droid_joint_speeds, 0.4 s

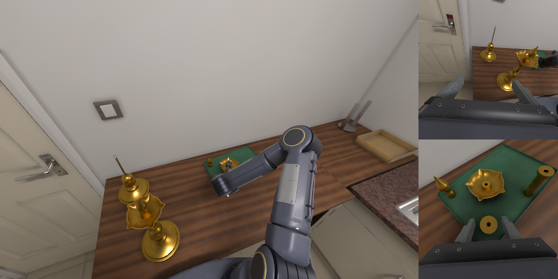R joints 30 54 32 121 52 -65 130, 489 -269 874, 52 -36 -77, -56 -83 0, 60. L joints 84 -41 -16 137 41 89 64, 185 313 1168, 78 -21 -59, -18 -98 11, 110. Torso joints 576. Base. Head -19 41. Camera 51 -28 1597, 71 -24 -66, -32 -95 0

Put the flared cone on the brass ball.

[0.02, 0.08, -0.04, -0.03, -0.09, 0.01, 0.05, 0.46, 0.00, 0.00, 0.00, 0.00, 0.00, 0.00, 0.00, 0.00, 0.000, 0.000, 0.000, 0.000, 0.00, 0.00]
